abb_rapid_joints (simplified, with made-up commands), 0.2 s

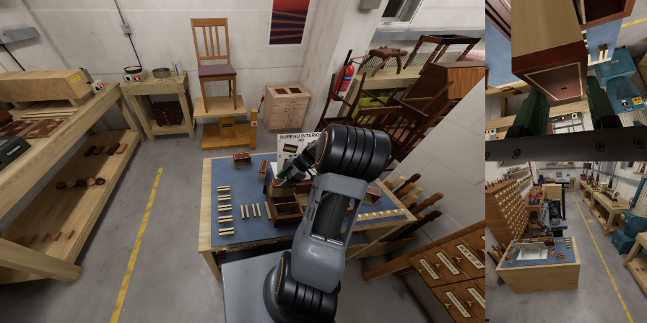R joints 30 26 110 32 66 49, 437 -111 990, 2 55 -83, -99 13 6, 46. Torso joints 531. Base. Head -11 45. Camera 20 151 1562, 70 -14 -70, -19 -98 0
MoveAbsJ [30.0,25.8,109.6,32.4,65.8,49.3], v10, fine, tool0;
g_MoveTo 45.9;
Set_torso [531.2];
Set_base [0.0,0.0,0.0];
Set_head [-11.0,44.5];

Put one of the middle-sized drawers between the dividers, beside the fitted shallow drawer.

MoveAbsJ [32.6,28.2,109.4,30.5,67.1,44.1], v150, fine, tool0;
g_MoveTo 35.9;
Set_base [0.1,0.0,0.0];
